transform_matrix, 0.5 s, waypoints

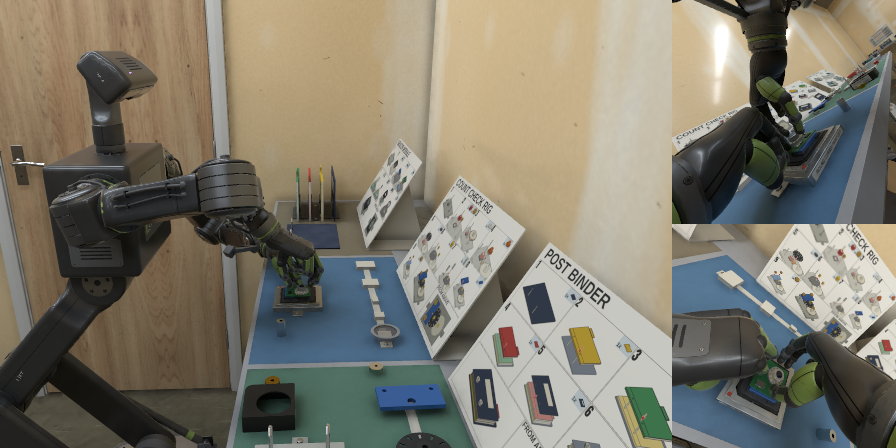R 430 -53 54, 7 0 -100, 100 1 7, 34, tips 17 22 125, 24 70 125, 6 70 126, -10 40 66, -21 39 59. L 428 -23 34, 44 -62 -65, -37 54 -76, 0, tips 21 -44 80, 17 -51 125, 6 -43 75, -10 -40 66, -22 -39 60. Base. Camera 446 -1166 565, 6 95 -32, 100 -6 1
right matrix: -0.009 0.998 0.065 0.430 1.000 0.010 -0.002 -0.053 -0.003 0.065 -0.998 0.054; gripper: 0.034; thumb: 0.017 0.022 0.125; index: 0.024 0.070 0.125; middle: 0.006 0.070 0.126; ring: -0.010 0.040 0.066; little: -0.021 0.039 0.059
left matrix: -0.822 -0.368 0.435 0.428 -0.570 0.540 -0.620 -0.023 -0.007 -0.757 -0.653 0.034; gripper: 0.000; thumb: 0.021 -0.044 0.080; index: 0.017 -0.051 0.125; middle: 0.006 -0.043 0.075; ring: -0.010 -0.040 0.066; little: -0.022 -0.039 0.060
base: 0.000 0.000 0.000

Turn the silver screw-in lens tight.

right matrix: -0.165 0.984 0.068 0.432 0.986 0.165 0.009 -0.053 -0.003 0.068 -0.998 0.051; gripper: 0.032; thumb: 0.016 0.024 0.125; index: 0.023 0.071 0.125; middle: 0.006 0.071 0.125
left matrix: -0.824 -0.373 0.427 0.428 -0.567 0.547 -0.616 -0.024 -0.004 -0.749 -0.662 0.027; thumb: 0.021 -0.045 0.080; index: 0.016 -0.051 0.124; middle: 0.006 -0.044 0.075
